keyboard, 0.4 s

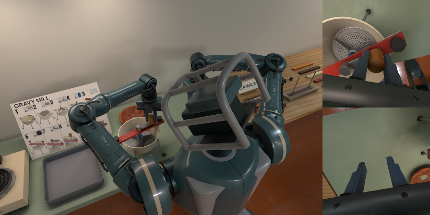R 132 666 816, 0 100 2, -89 1 -45, 40. L -76 727 766, 0 100 1, 99 0 -11, 27. Base. Camera 925, -3 65 76, 100 4 0

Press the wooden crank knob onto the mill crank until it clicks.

L> r14 q1 x9
